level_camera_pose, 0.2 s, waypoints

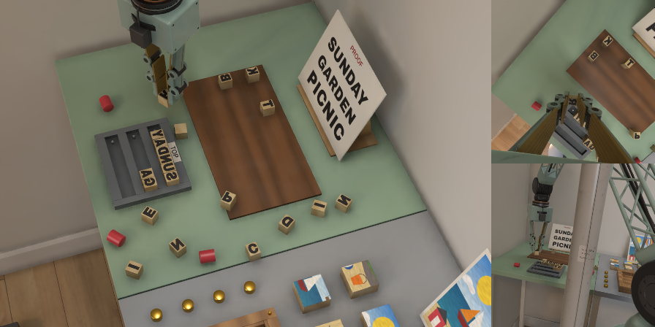R -134 1188 1027, 1 100 2, 81 1 -59, 23. Camera 1274, 1 81 58, 100 -1 0
R466797507501600502581501441023

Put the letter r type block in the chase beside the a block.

R462797495500600500596500472012
